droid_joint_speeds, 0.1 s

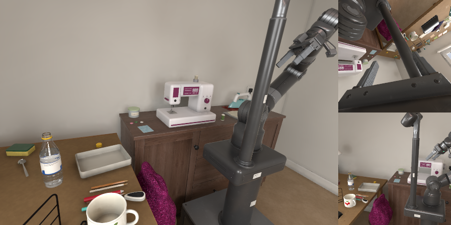R joints -102 -65 27 121 -3 90 59, -78 33 511, 15 64 -75, -89 42 18, 90. Camera -538 784 516, 84 -43 -32, -43 -90 7

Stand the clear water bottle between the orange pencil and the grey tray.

[-0.81, -0.01, -0.56, 0.25, -0.59, -0.03, -1.06, 0.18]
